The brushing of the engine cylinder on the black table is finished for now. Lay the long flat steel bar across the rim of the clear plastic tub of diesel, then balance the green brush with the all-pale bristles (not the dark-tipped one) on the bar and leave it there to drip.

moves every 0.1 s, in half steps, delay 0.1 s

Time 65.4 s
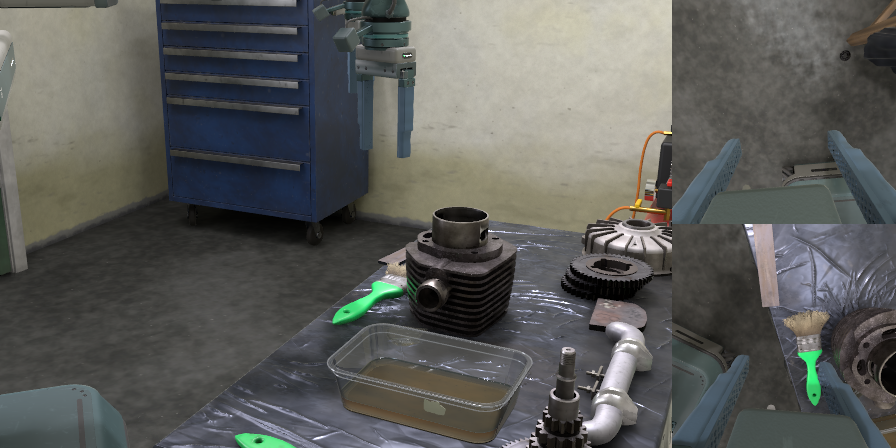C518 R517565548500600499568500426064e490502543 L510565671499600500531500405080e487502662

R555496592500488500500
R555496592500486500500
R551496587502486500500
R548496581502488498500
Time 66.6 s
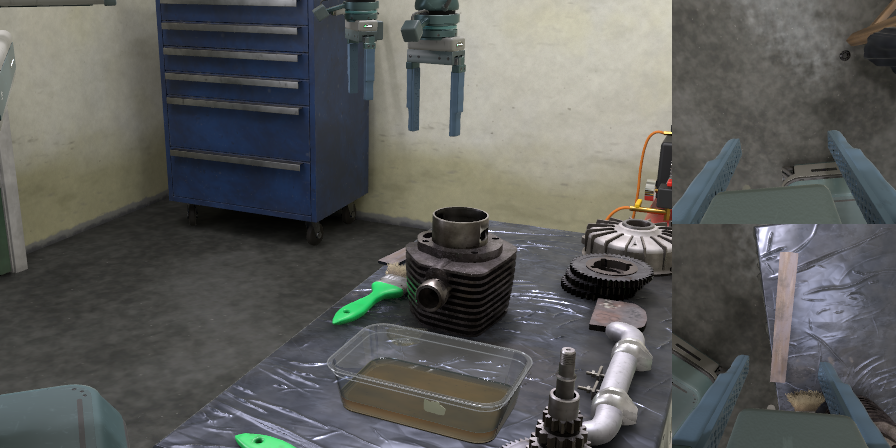C518 R537565580500600500579500438064e512502573 L510565671499600500531500405080e487502662

L498496500
R498502500e502508500 L498502500e500508500
R498514500e502518500 L498514500e500518500
R498528500e502532500 L500528498e502532500
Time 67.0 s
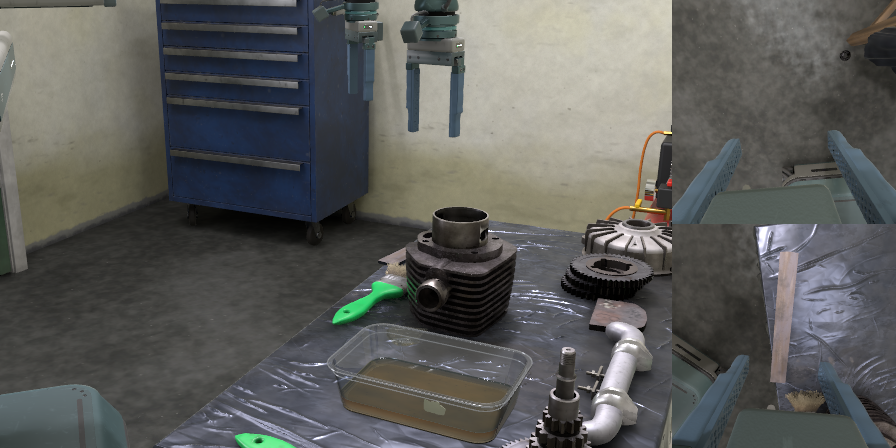C518 R536566580500600500579500438064e512502573 L510566671499600500531500405080e487502662

R498540500e502540500 L500540498e502540500
R498550500e502546498 L498550498e500546500
R500554500e502546498 L498554500e500546500
R500554498e502546498 L498554500e500546502
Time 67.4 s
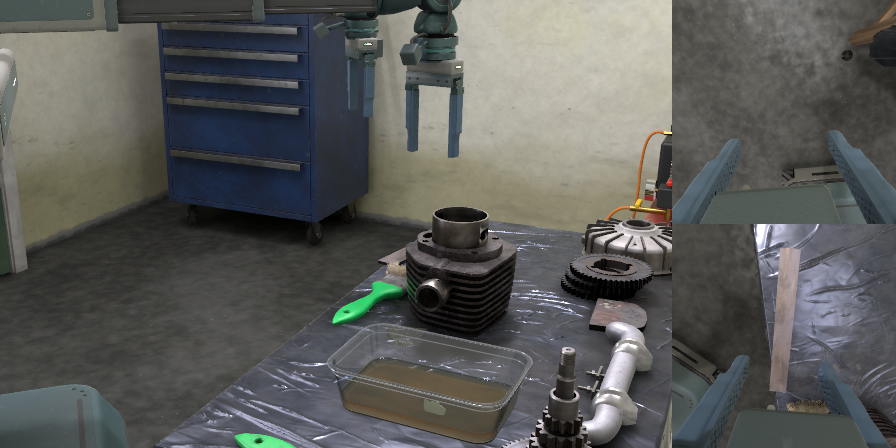C518 R536575580500600500579500438064e512510573 L510575671499600500531500405080e487510662

R498556498e502546498 L500556500e502546502
R498554500e502546500 L498554500e500546500
R498556500e502546500 L498556500e500546500
R500554500e502546500 L498554500e500546500
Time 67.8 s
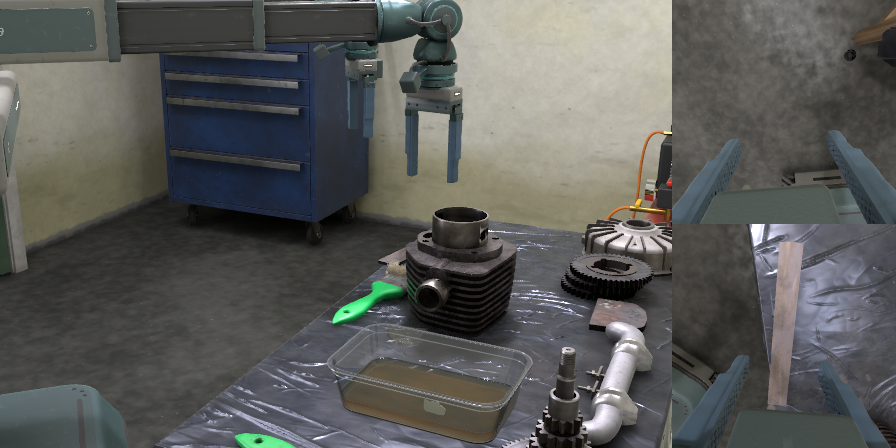C518 R536585580500600500579500438064e512521573 L510585671499600500531500405080e487521662

R498556498e502546498 L500556500e502546500
R498556500e502546500 L500556500e502546500
R498554500e502546500 L498554498e500546500
R500556500e502546500 L498556498e500546500
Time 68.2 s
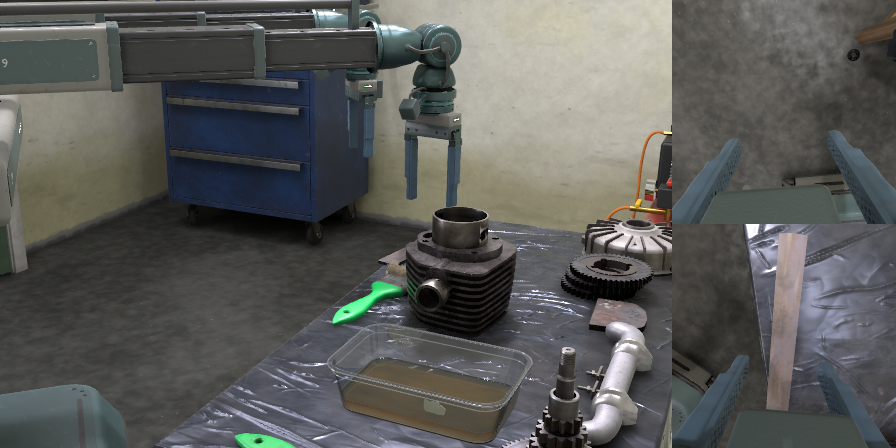C518 R536595580500600500579500438064e512531573 L510595671499600500531500405080e487531662

R500556500e502546500 L498556500e500546500
R498552500e502546500 L500552500e502546500
R498546500e502546500 L498546500e500546500
R498532498e502538498 L498532498e500538500
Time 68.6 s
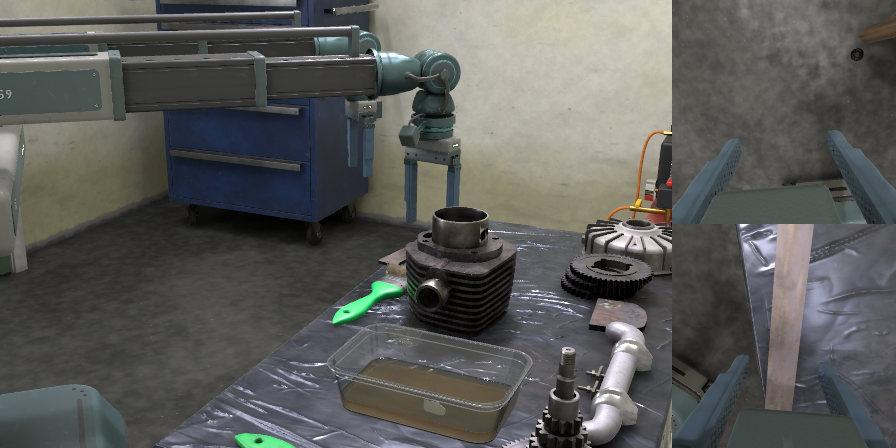C518 R536605580500600500579500438064e512541573 L510605671499600500531500405080e487541662

R500516498e502520498 L498516500e500520500
L500500500
hold
hold
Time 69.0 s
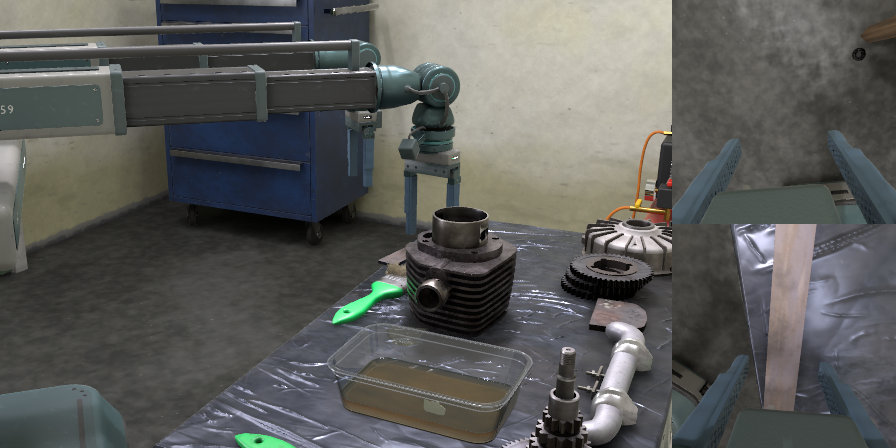C518 R536609580500600500579500438064e512546573 L510609671499600500531500405080e487546662

R498496500
hold
hold
R500498500 L498498500
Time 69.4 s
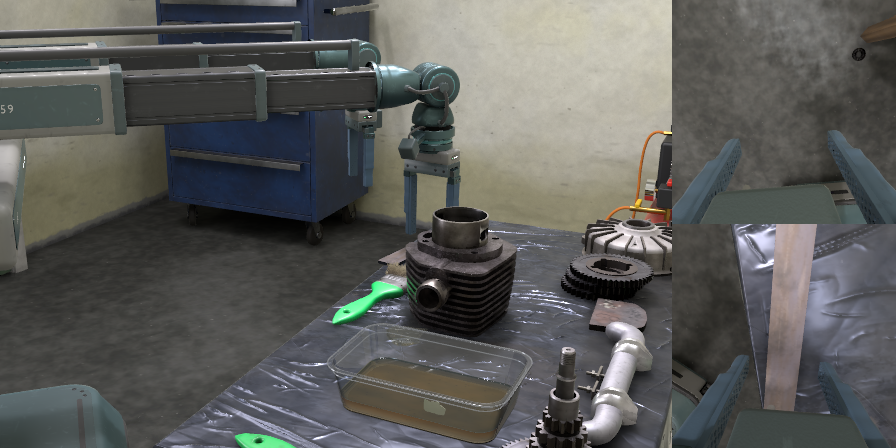C518 R536608580500600500579500438064e512545573 L510608671499600500531500405080e487545662

R500500500 L498500500
R498502500 L498502500
R498502500 L500502498
R498504500 L500504498
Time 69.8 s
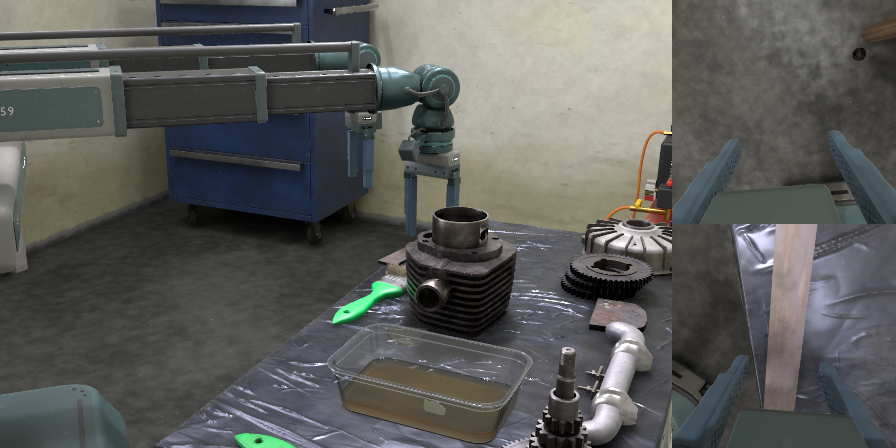C518 R536609580500600500579500438064e512546573 L510609671499600500531500405080e487546662

R500506500 L500506500
R500506500 L498506500
R498506500 L498506500
R498504498 L498504500
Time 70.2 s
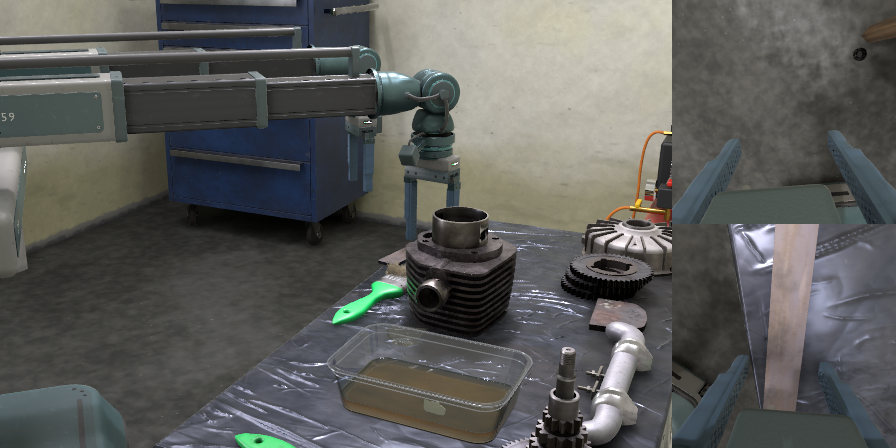C518 R537611580500600500579500438064e512548573 L510611671499600500531500405080e487548662

R500496500 L500496500
hold
hold
hold
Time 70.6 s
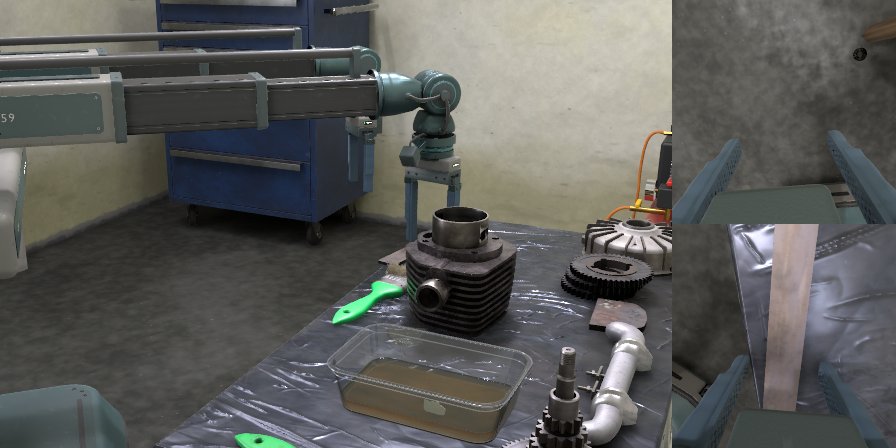C518 R537611580500600500579500438064e513548573 L510611671499600500531500405080e487548662

hold
R498496498500500500460
R498496498500500500460
R498496498500500500460
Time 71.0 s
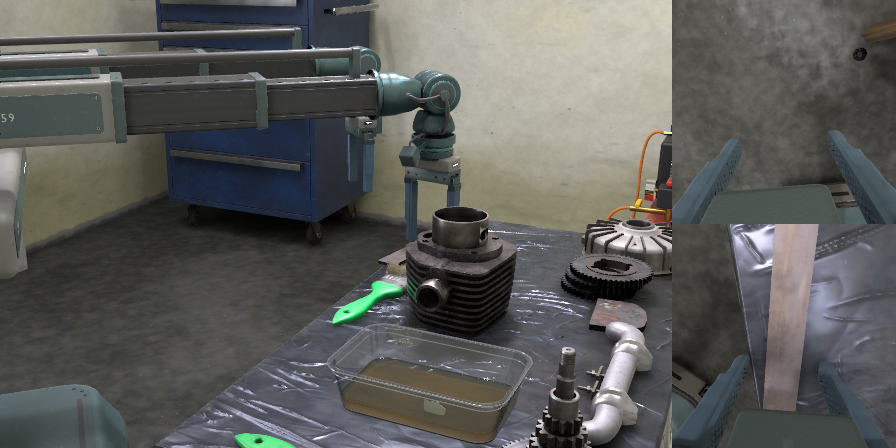C518 R537611580500600500579500438064e513548573 L510611671499600500531500405080e487548662

hold
hold
R498496500498500498460
R500496500498500498460
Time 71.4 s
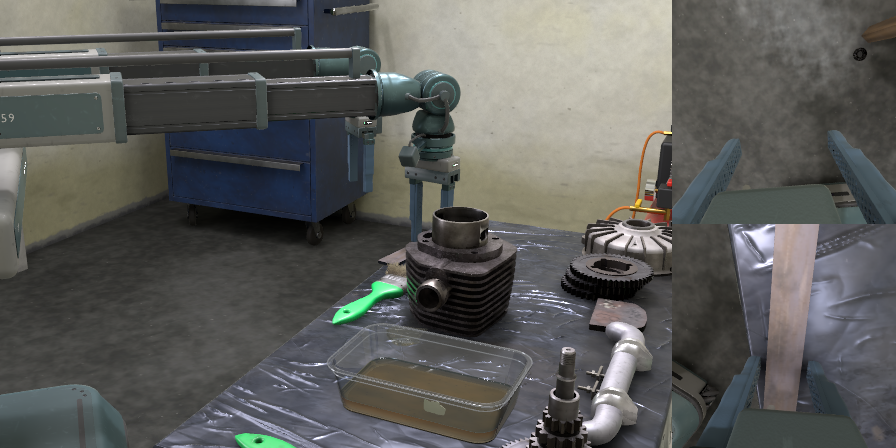C518 R536611580500600500579500438036e513548573 L510611671499600500531500405080e487548662

R500496500500500500490
R500496500500500500490
R500496500500500500490
hold
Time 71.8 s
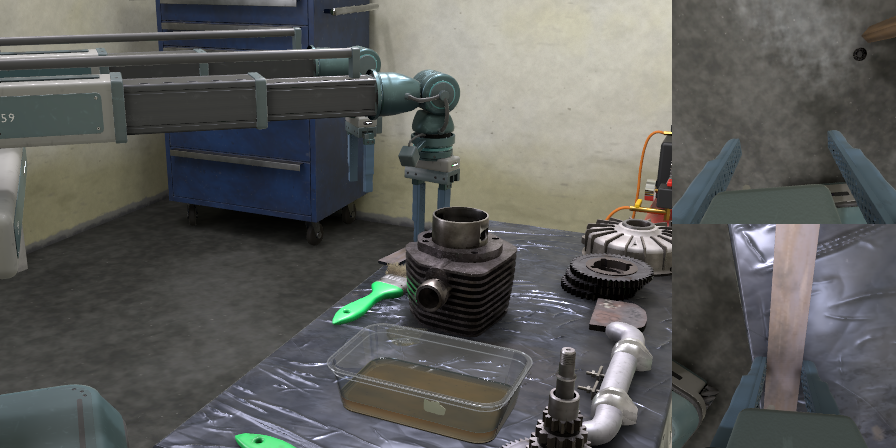C518 R536611580500600500579500438032e513548573 L510611671499600500531500405080e487548662

hold
hold
hold
hold
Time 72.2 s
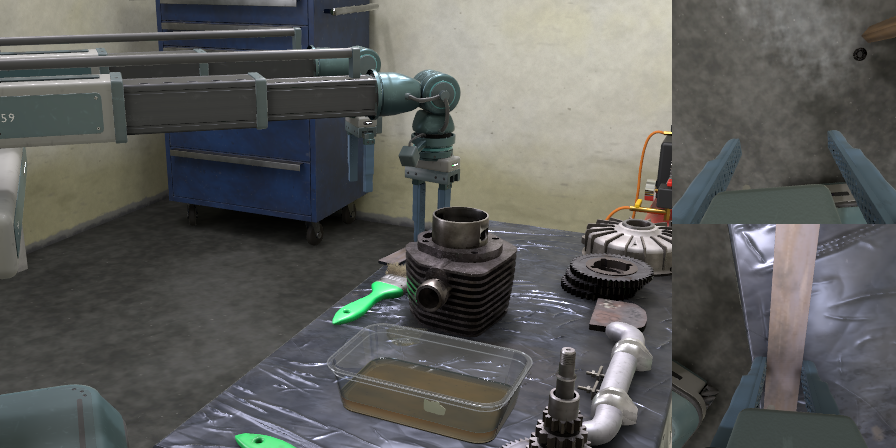C518 R536611580500600500579500438032e513548573 L510611671499600500531500405080e487548662

hold
R500488500e500492502 L498488500e500492500
R500472500e500476502 L498472500e500476500
R498454498e500462500 L498454498e500462500
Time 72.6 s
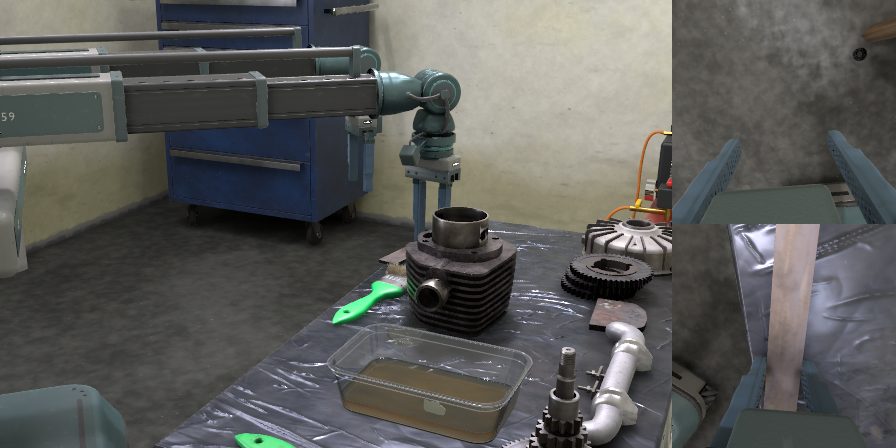C518 R537611580500600500579500438032e513548573 L510611671499600500531500405080e487548662

R498440498e498454500 L498442498e502454500
R498434498e500452500 L498436500e502452500
R498436500e500454502 L500438500e502454502
R498436500e500454502 L500438500e502454502
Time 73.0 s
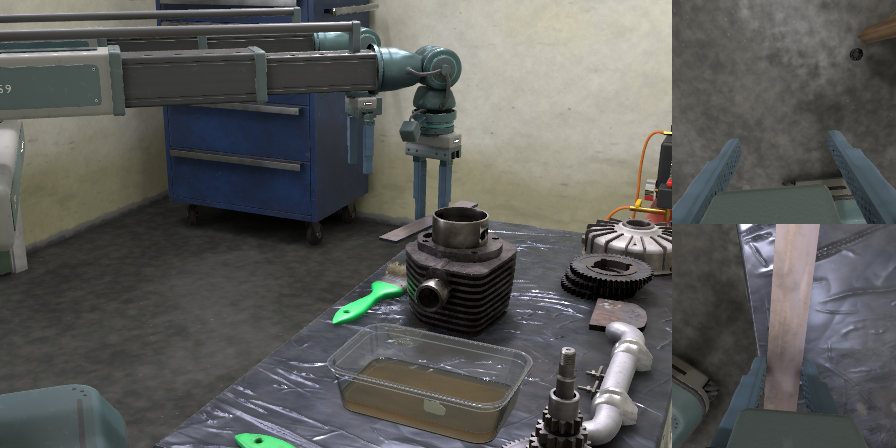C518 R537601580500600500579500438032e513539573 L510601671499600500531500405080e487539662

R498440500e500454502 L498442498e502454500
R498450500e500458500 L498452500e500458500
hold
hold
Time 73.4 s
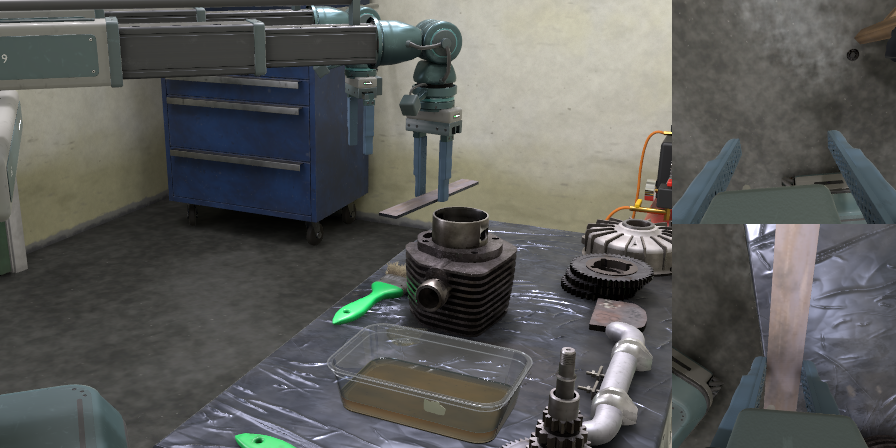C518 R536591580500600500579500438032e513529573 L510591671499600500531500405080e487529662

hold
hold
hold
R479494478500506500500
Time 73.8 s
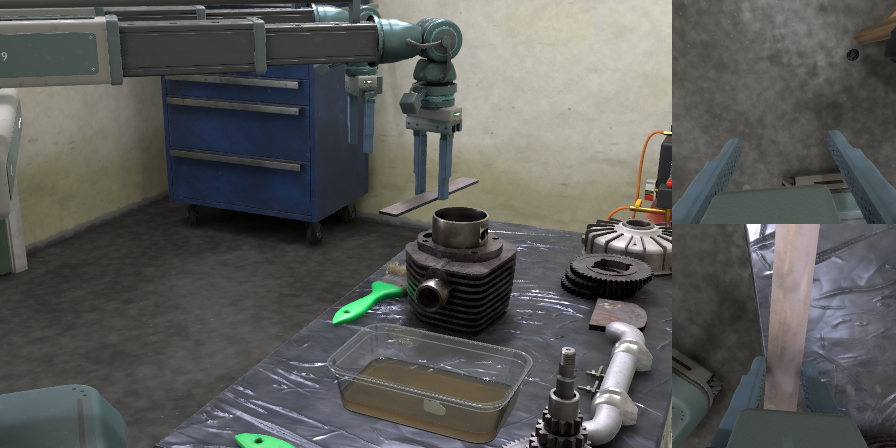C518 R536591580500600500579500438032e513528573 L510591671499600500531500405080e487528662

R459494457500514500500
R436492435500522498500 L498494498
R423494427500526498500
R416494419500526500500
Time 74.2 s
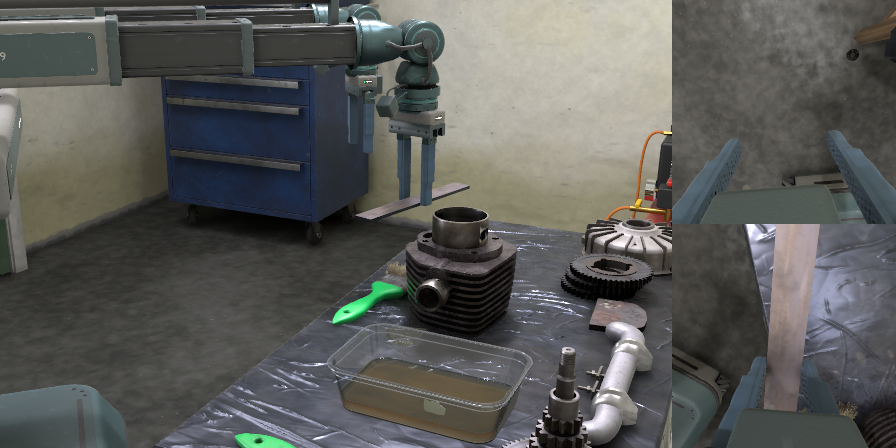C518 R527591570501600500571499430032e505528566 L510591671499600500531500405080e487528662

R414496418500526500500
R416494417500526500500
R420494419500528500500
R419496415500528502500
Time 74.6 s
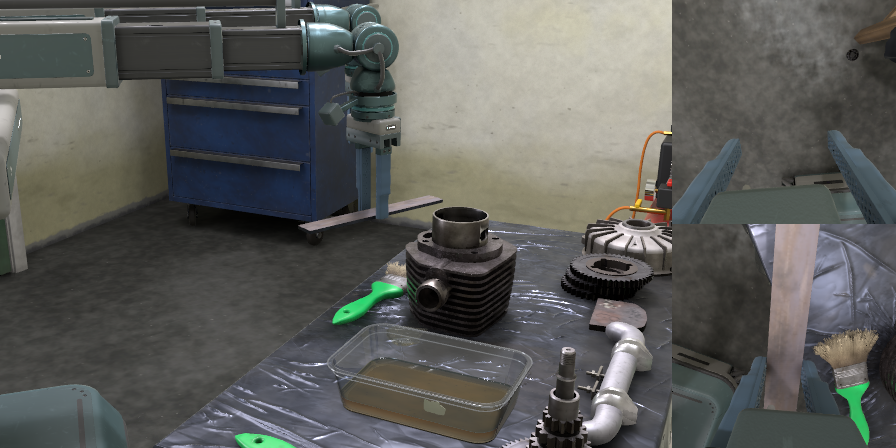C518 R510591553501600500556500417032e487528551 L510591671499600500531500405080e487528662

R421496415500528500500
R425496412498530500500
R431496410498530500500
R436496405500530500500
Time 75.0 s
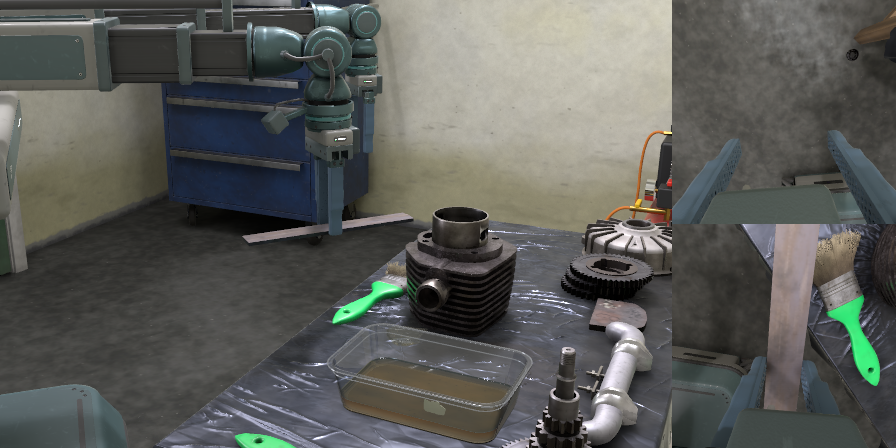C518 R494591535500600500537500407032e471528536 L510591671499600500531500405080e487528662

R444496400500532500500
R453496395500534500500
R465496391498534500500
R483496389498534500500
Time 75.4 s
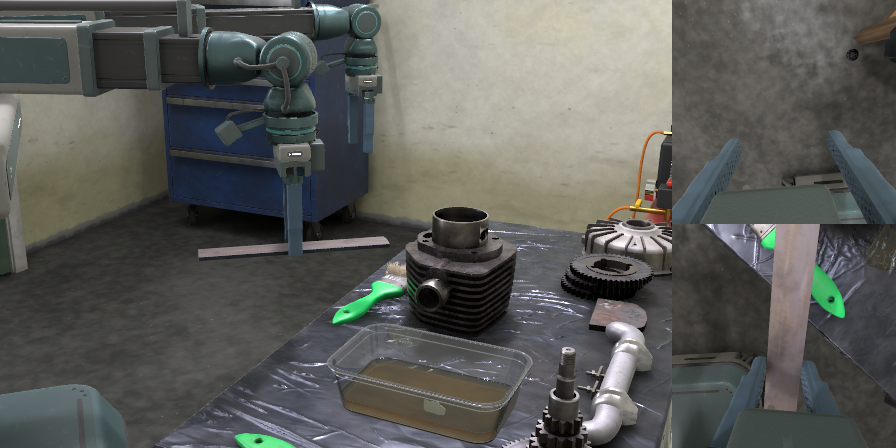C518 R483591514500600500514500401032e459528519 L510591671499600500531500405080e487528662

R499496387500534500500
R519496389500532500500
R534496393498530500500
R550496399498528500500
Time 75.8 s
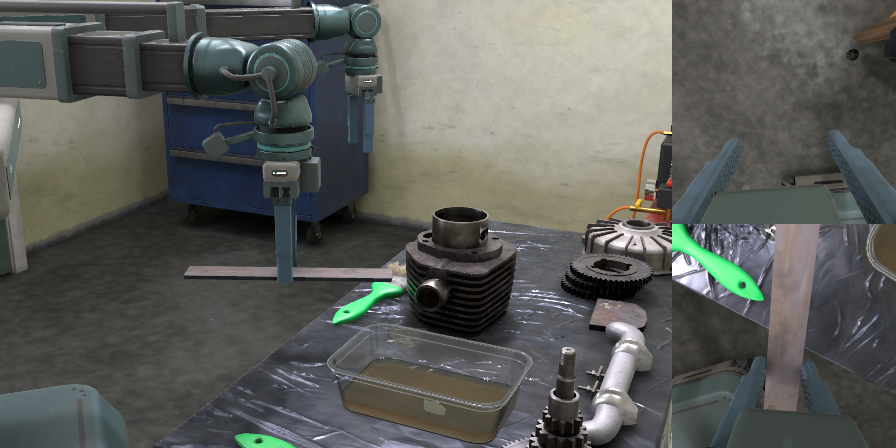C518 R485591490500600500490500400032e460528500 L510591671499600500531500405080e487528662

R561496404500528500500
R570496409500526498500
R576496414498524498500
R580496424498520500500
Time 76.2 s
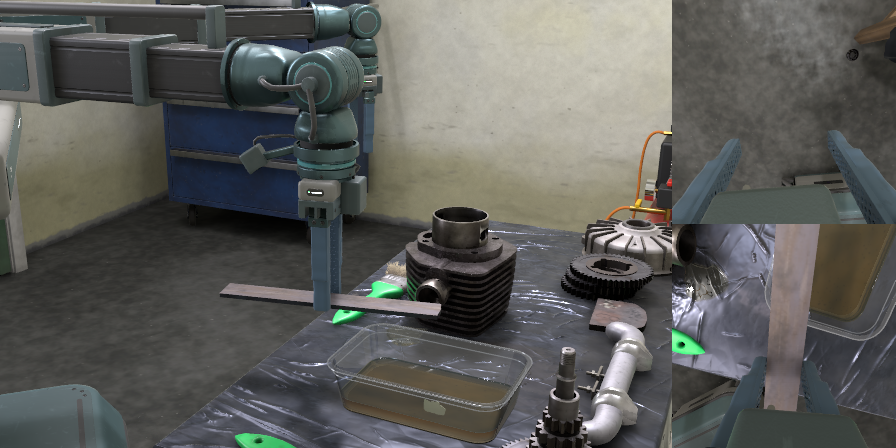C518 R498591470500600500471500404032e473528482 L510591671499600500531500405080e487528662

R584494427500518500500
R583494434500516498500
R574494445500514498500
R554494461500512500500
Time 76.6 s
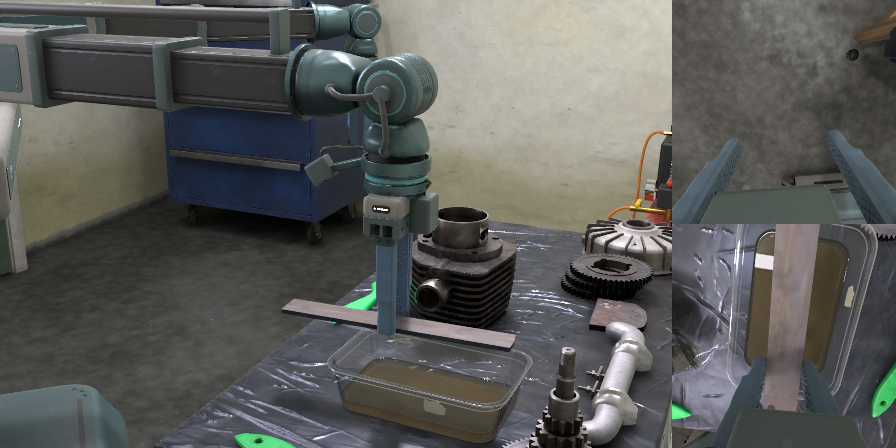C518 R516591456500600500458500409032e491528468 L510591671499600500531500405080e487528662

R537494473500508500500
R519494488
hold
hold
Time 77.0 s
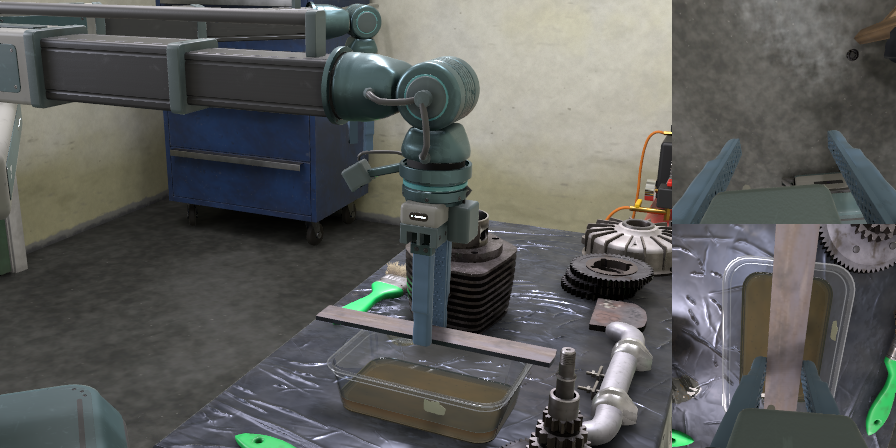C518 R523591451500600500454500411032e500528461 L510591671499600500531500405080e487528662

hold
L498498500
R498504502e500510502 L498508502e502510500
R498518500e500524500 L498522502e502524500
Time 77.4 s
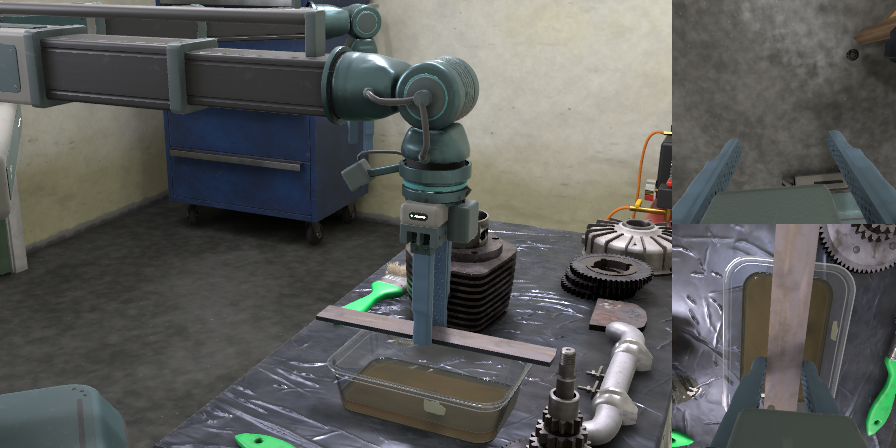C518 R523591451500600500454500411032e500528461 L510591671499600500531500405080e487528662

R498528500e500536500 L498532500e502536500
R498524500e500530500 L498526500e500530500
R498510502e500516502 L498514500e502516500
Re500504502 Le502504500
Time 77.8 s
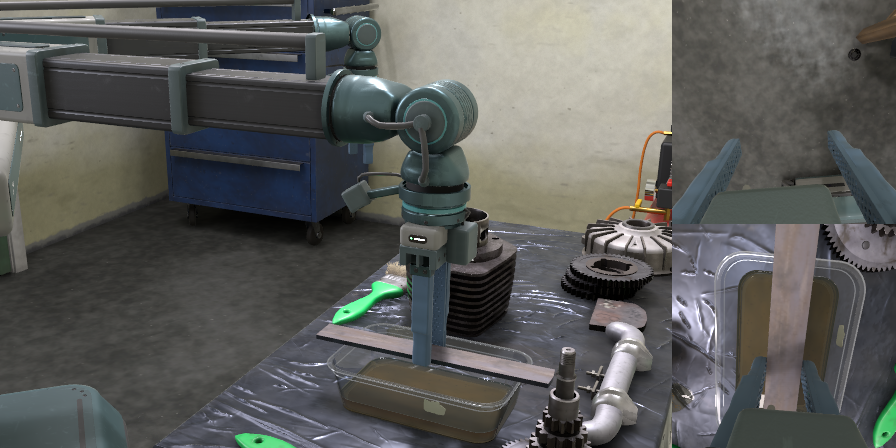C518 R523597451500600500454500411032e500534461 L510597671499600500531500405080e487534662

hold
hold
R498496500
hold
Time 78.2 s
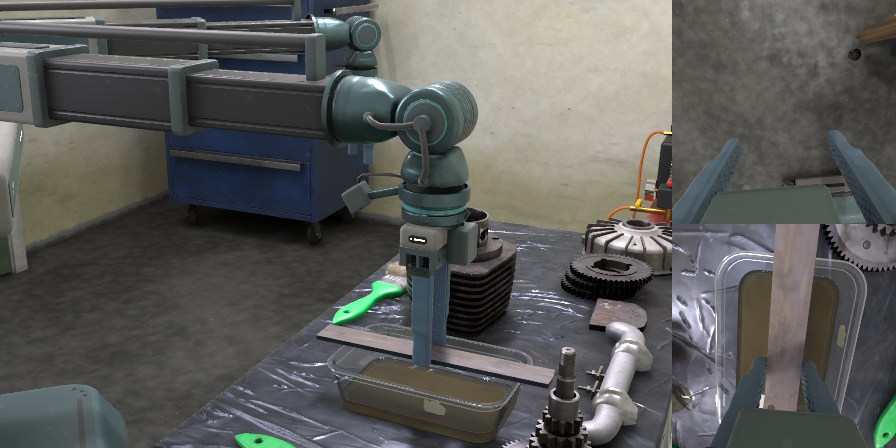C518 R523597451500600500454500411032e500534462 L510597671499600500531500405080e487534662

R498498500
R498500500 L498502500
R498500500 L498504500
R498502500e500508500 L498504500e502508500
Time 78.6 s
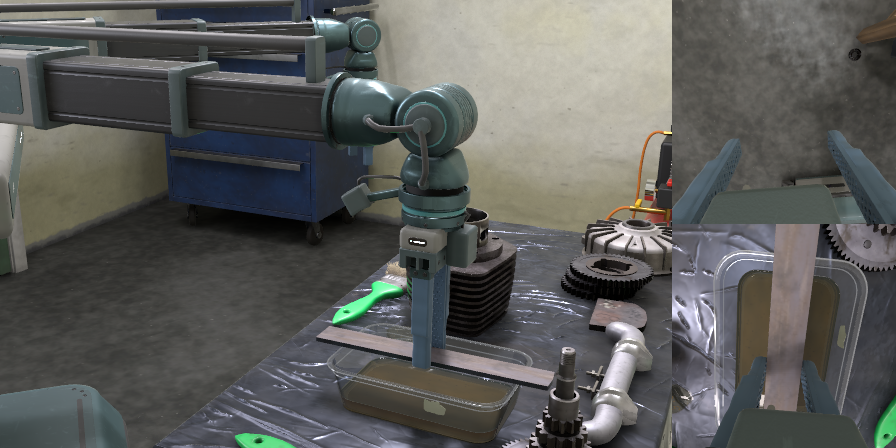C518 R523598451500600500454500411032e500535461 L510598671499600500531500405080e487535662

R498504500e500510500 L498506500e502510500
R498504500e500512500 L500508500e502512500
R498492500e500498500 L498494500e500498500
hold
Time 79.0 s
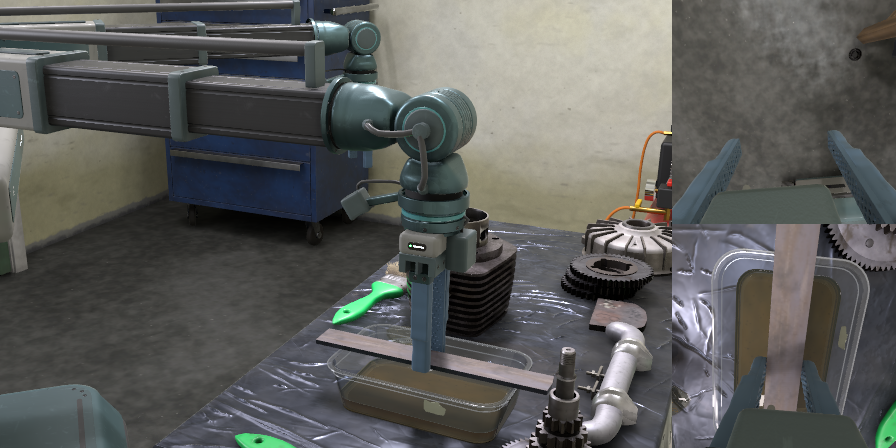C518 R523599451500600500454500411032e500536461 L510599671499600500531500405080e487536662

hold
hold
hold
R498496502500500500511
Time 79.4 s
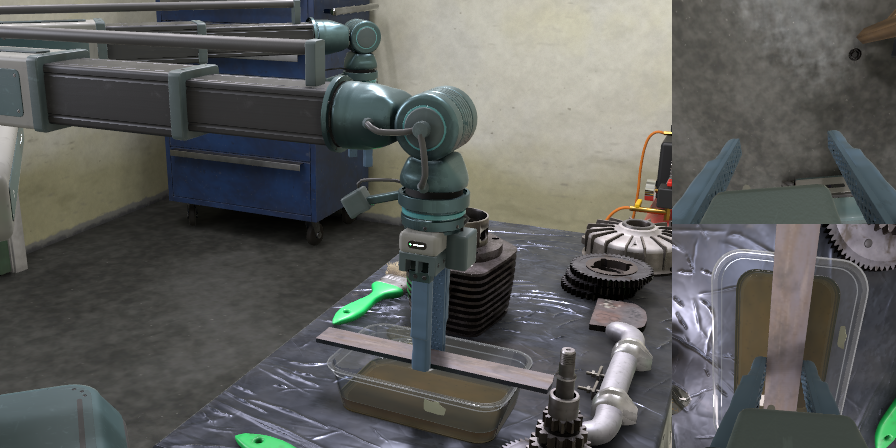C518 R523598451500600500454500411032e500535461 L510598671499600500531500405080e487535662

hold
hold
hold
hold
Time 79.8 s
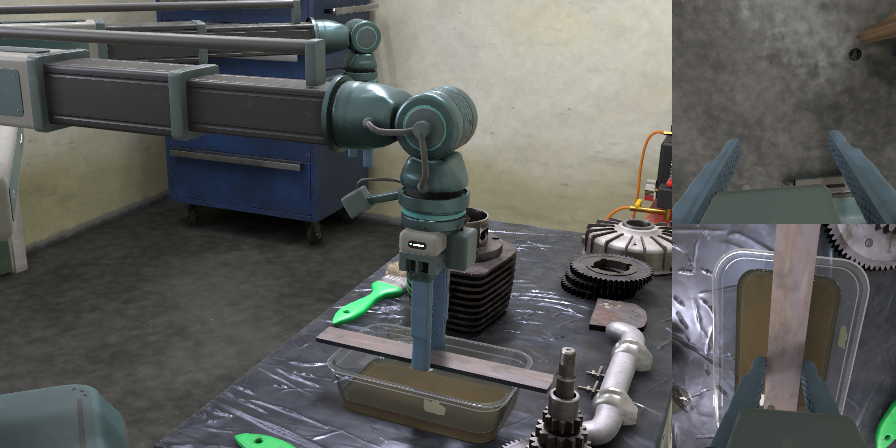C518 R523598451500600500454500411037e500535461 L510598671499600500531500405080e487535662

hold
hold
hold
R500496500
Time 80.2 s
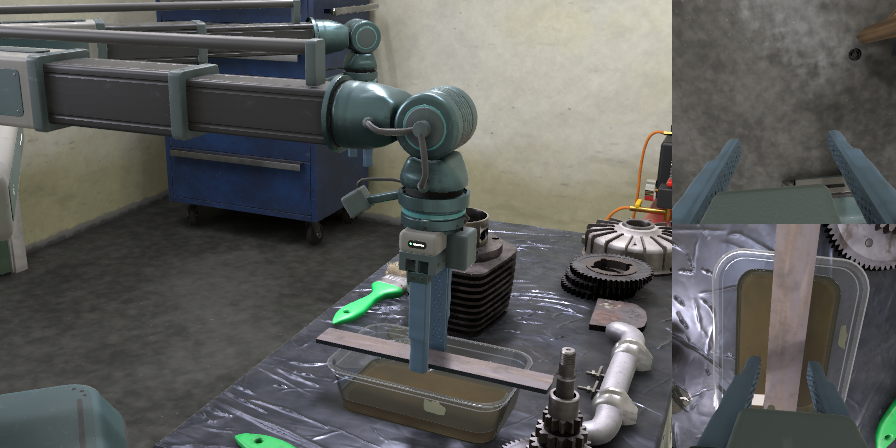C518 R523598451500600500454500411043e500535461 L510598671499600500531500405080e487535662

R500486500e500490500 L498486500e502490500
R498472500e500476500 L498472500e502476500
R496462500e500468500 L498464502e502468500
R498468500e500474500 L500470502e502474502
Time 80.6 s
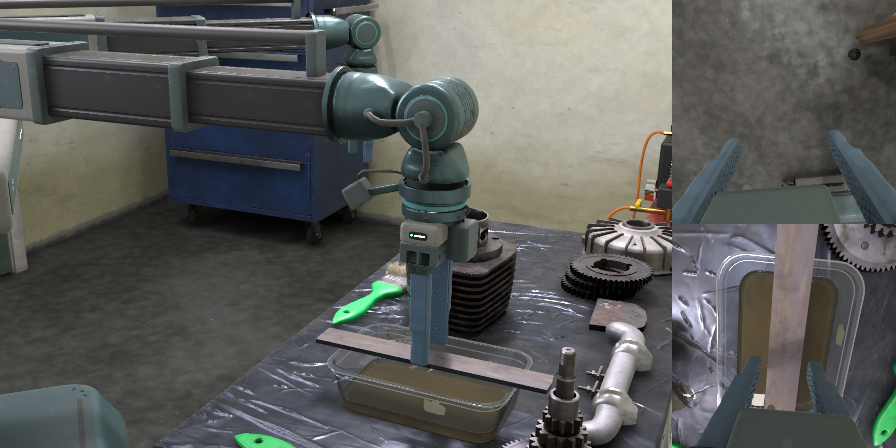C518 R523595451500600500454500411043e500533461 L510595671499600500531500405080e487533662

hold
L498494500
hold
hold
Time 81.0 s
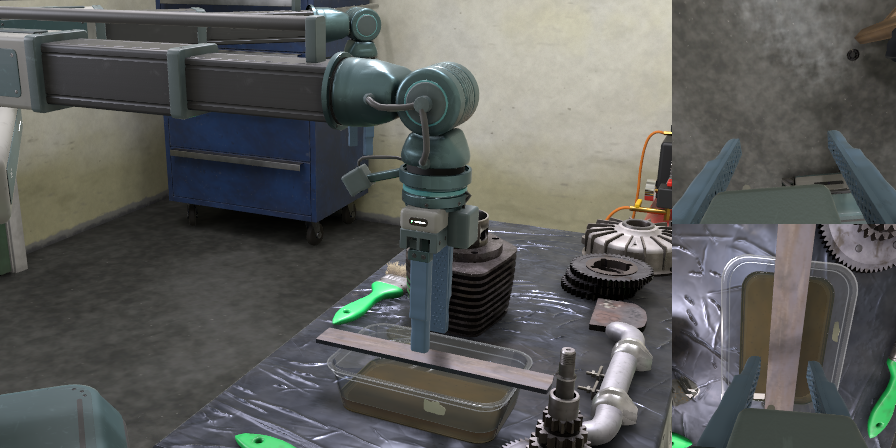C518 R523593451500600500454500411043e500530461 L510593671499600500531500405080e487530662

hold
R488496522500490500500
R479496547500480500500
R470496572500470500500
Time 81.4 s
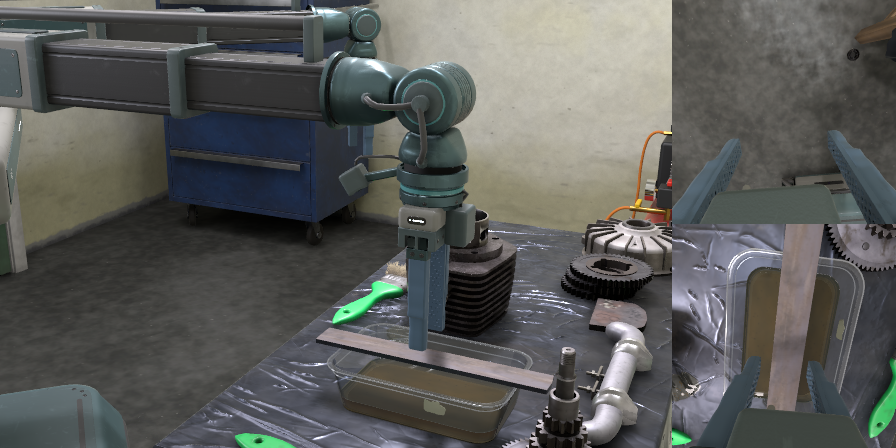C518 R522593454500600500458500409043e500530463 L510593671499600500531500405080e487530662

R468496584500462500500
R469496592500460500500
R469496594500460500500
R471496594500460500500
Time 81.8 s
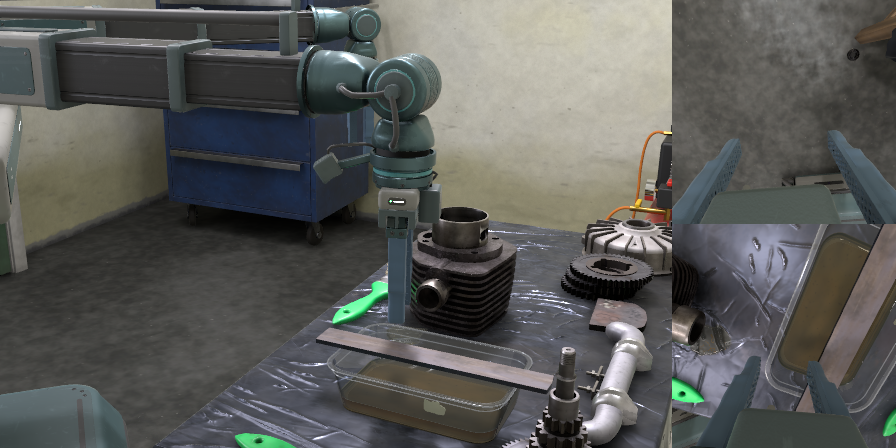C518 R515593471500600500484500401043e493530478 L510593671499600500531500405080e487530662

R475496592500460500500
R478496589500458500500
R480496587500458500500
R482496583502460500500
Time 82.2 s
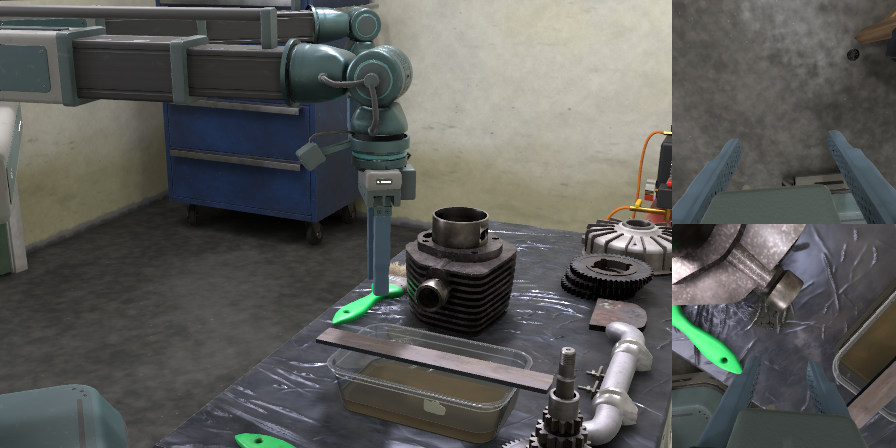C518 R510593490500600499513499401043e487530495 L510593671499600500531500405080e487530662

R485496578502460500500
R489496574500460500500
R492496567500460500500
R497496559500460500500
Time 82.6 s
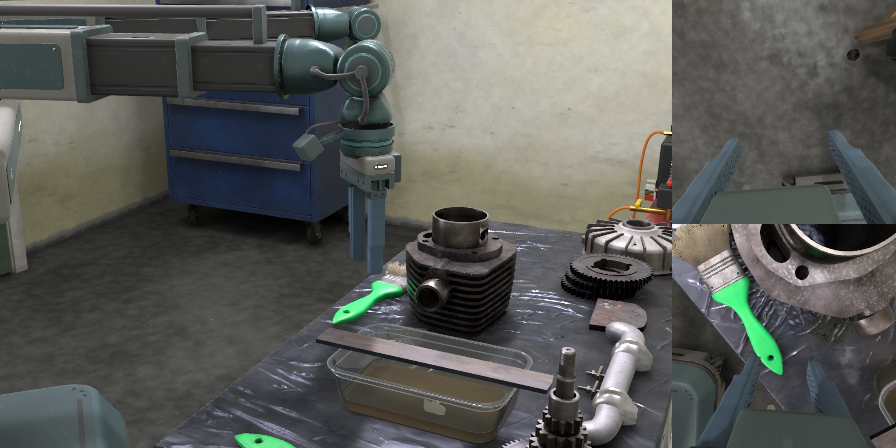C518 R508593506500600499542499409043e483530509 L510593671499600500531500405080e487530662

R500498552502460500500
R503498544500460500500
R506496536500460500500
R511496523500464500500
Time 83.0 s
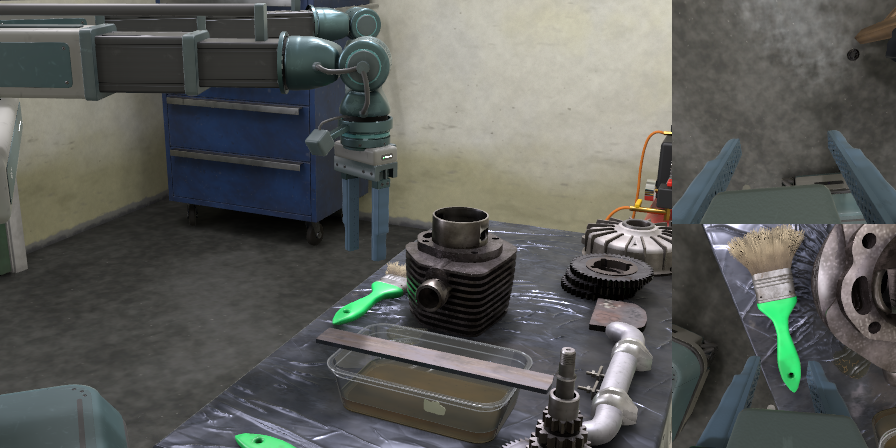C518 R508593517500600499566499425043e483530518 L510593671499600500531500405080e487530662

R512498513500468500500
R511496505500476500500
R506496501500482500500
hold
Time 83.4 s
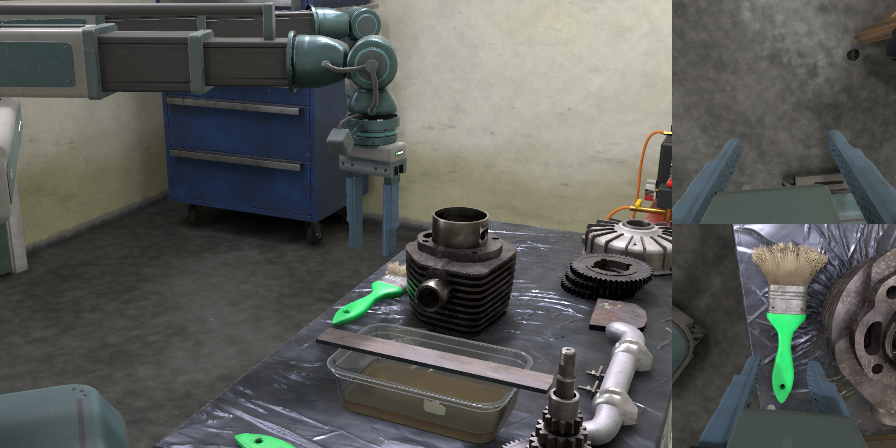C518 R511593519500600499580499441043e485530521 L510593671499600500531500405080e487530662

R500496500
hold
hold
hold
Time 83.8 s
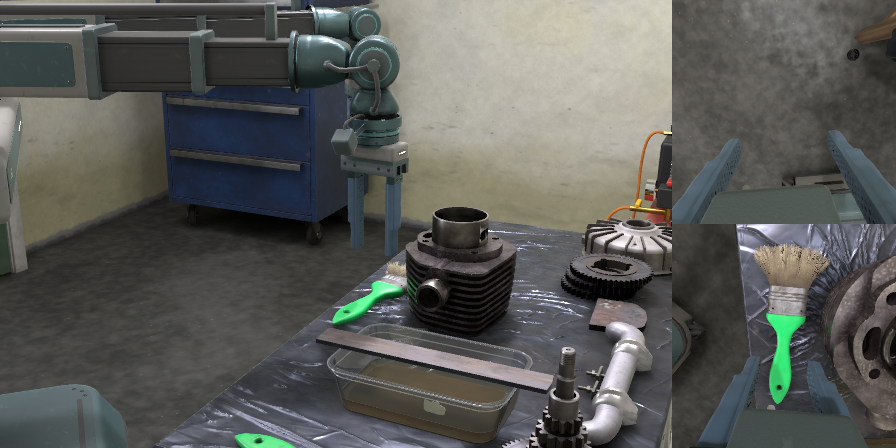C518 R511593519500600499582499443043e486530521 L510593671499600500531500405080e487530662

hold
R498502500 L500502500
R498514500e502518498 L500514500e502518500
R498530500e502534498 L498530500e500534500
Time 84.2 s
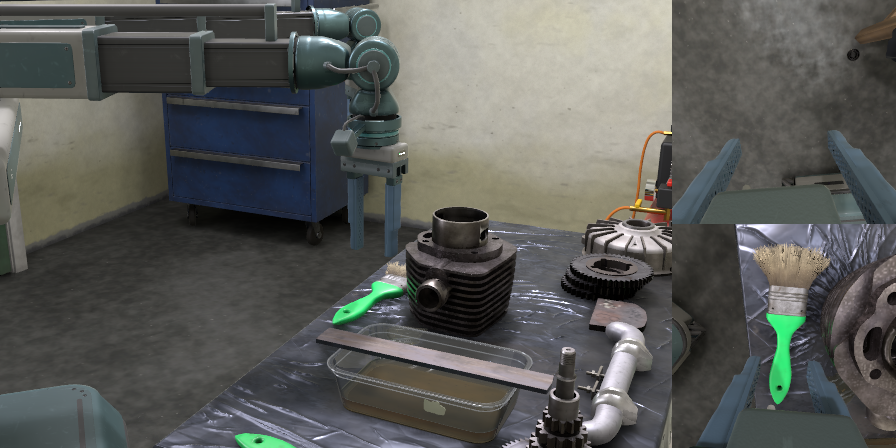C518 R511593519500600499582499443043e486530521 L510593671499600500531500405080e487530662

R500546500e502542498 L498546500e500542500
R500554500e502546498 L498554500e500546500
R498556500e502546498 L498556500e500546500
R498554500e500546498 L498554500e500546500
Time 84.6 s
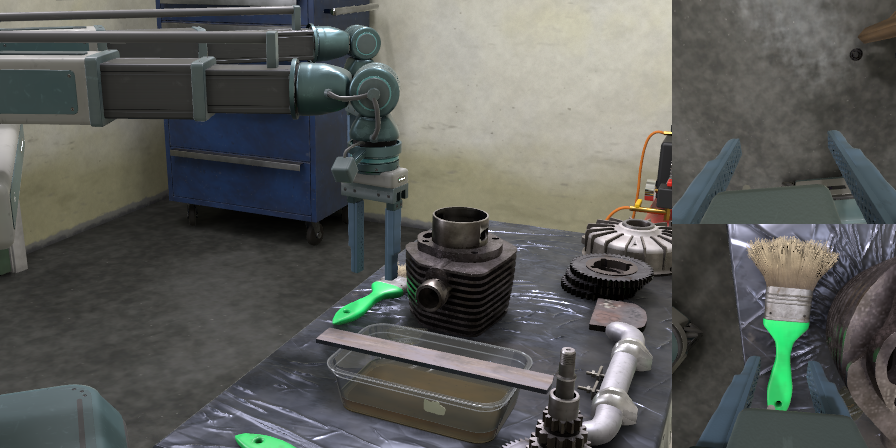C518 R511602519500600500582500443043e486538521 L510602671499600500531500405080e487538662

R498548500e502546498 L498548500e502546500
R498532500e502536500 L500532500e502536500
hold
hold
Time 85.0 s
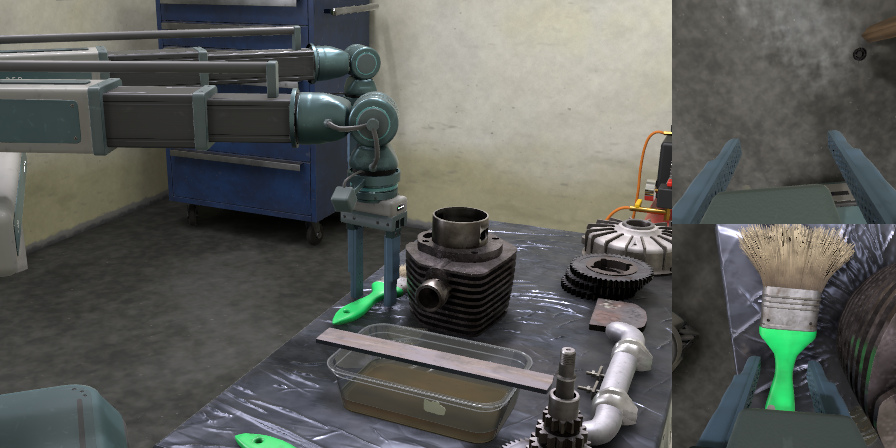C518 R511611519500600500582499443043e486548521 L510611671499600500531500405080e487548662

hold
R500496500
hold
R500496500500500500460
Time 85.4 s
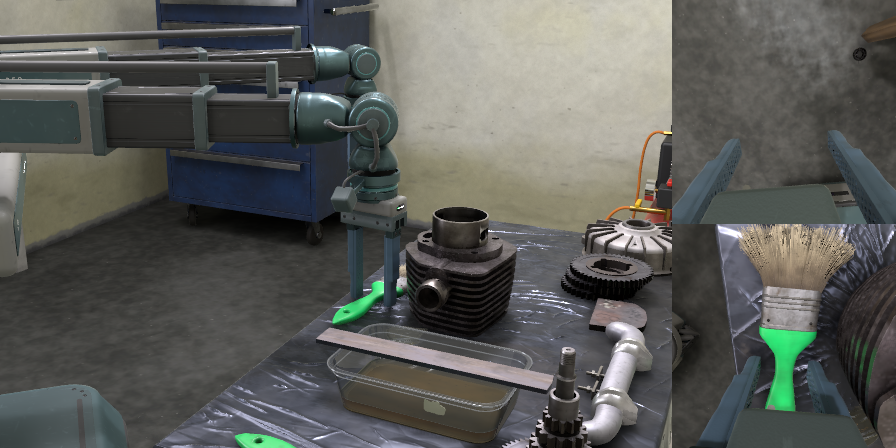C518 R511611519500600499582499443043e486548521 L510611671499600500531500405080e487548662

R498496500500500500460
R498496500500500500460
R498496500500500500464
hold
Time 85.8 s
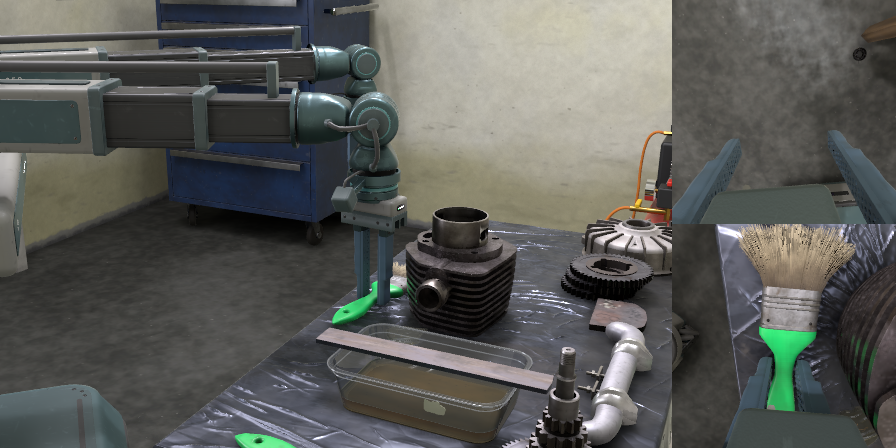C518 R511611519500600499582500443021e486548521 L510611671499600500531500405080e487548662

hold
hold
hold
hold
